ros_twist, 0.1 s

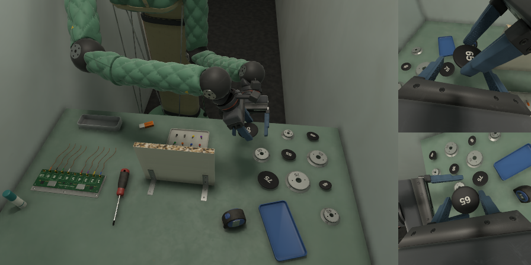R 583 554 196, -8 51 -86, 99 15 0, 64. L 570 559 162, 88 16 -44, 10 -98 -16, 93. Camera 1135 583 843, -59 -21 -78, -28 96 -5

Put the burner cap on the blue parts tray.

right_twist: {linear: {x: -0.022, y: 0.010, z: -0.071}, angular: {x: 0.00, y: 0.00, z: 0.00}}
right_gripper: {position: 0.054}
left_twist: {linear: {x: 0.000, y: 0.000, z: 0.000}, angular: {x: 0.00, y: 0.00, z: 0.00}}
left_gripper: {position: 0.093}
